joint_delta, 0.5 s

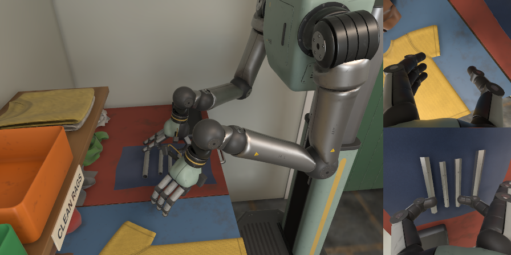R joints 12 8 -46 106 23 -99 25, 475 -23 855, 25 0 -97, 97 -1 25, 37, tips 0 -28 129, 23 101 131, 0 27 131, -23 100 131. L joints -9 -1 3 129 14 -94 29, 471 267 914, 42 -1 -91, -63 -72 -29, 84, tips 0 52 145, 23 -50 147, 0 -50 147, -23 -50 147. Torso joints 812. Base. Camera 444 830 1511, -5 -84 -54, -100 7 -3

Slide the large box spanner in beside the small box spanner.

R512490512491494490488508t500496500i500503497m500503500r500502498 L500500500500500500500501t500500500i500500500m500500500r500500500 B500500500
